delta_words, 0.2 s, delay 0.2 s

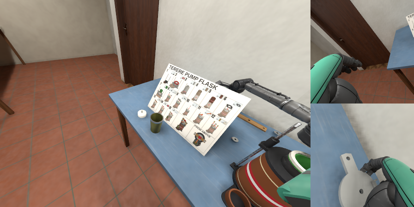R 465 420 567, 0 100 0, 20 0 98, 84, tips 15 -1 125, 24 96 125, 6 98 125, -10 41 58, -21 40 52. L -455 -1 104, 10 93 35, -28 36 -89, 96, tips 15 12 123, 21 -106 124, 4 -106 125, -13 -107 122, -28 -104 102. Base. Head -19 27. Camera 470, 5 64 77, 100 -8 0

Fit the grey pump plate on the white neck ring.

R up 7 tipaway 0 close 15t501524500i499487501m500487500r500502498l500501499 L right 0 B500500500
